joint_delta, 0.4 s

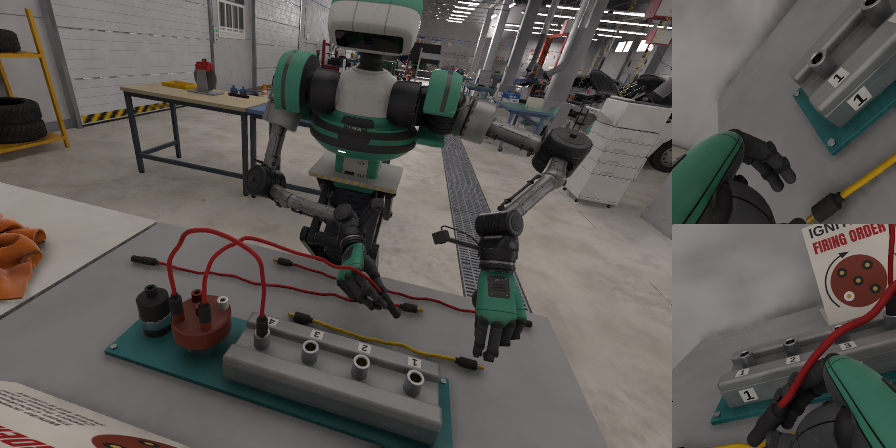R joints 26 10 -64 98 152 47 -62, 461 175 75, 32 77 -55, 94 -31 13, 9, tips 15 35 125, 25 62 127, 6 56 124, -10 41 61, -21 40 55. L joints 63 78 -78 110 42 -52 48, 497 370 74, 0 16 -99, -100 -2 0, 32, tips 15 -23 124, 24 -70 125, 7 -71 125, -10 -40 66, -22 -39 60. Torso joints 284. Base. Camera 989 176 523, -86 -19 -48, -28 95 11

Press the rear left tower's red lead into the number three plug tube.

R482505487460459414537495t500503499i499495498m500501500r500499503l500499503 L500500500499500500500500t500500500l500500500 B500500500
